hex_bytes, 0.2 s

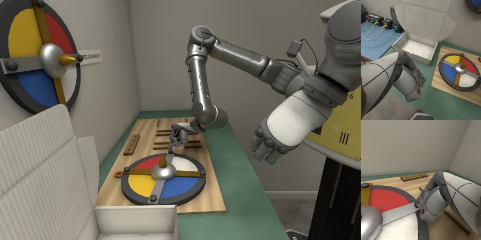R -55 394 755, -47 88 -8, -58 -24 78, 0, tips 22 47 87, 19 48 133, 6 47 80, -11 44 72. L 156 209 386, -11 80 59, 75 -32 57, 0, tips 22 -48 87, 19 -52 135, 6 -47 80, -11 -43 72. Base. Camera 452, -1 34 94, 100 4 0

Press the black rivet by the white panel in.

7E47EB83C800800800FFF8008008008008008008008008008008008007F68097F8800800800FFF800800800800800800800800800800800800800800800
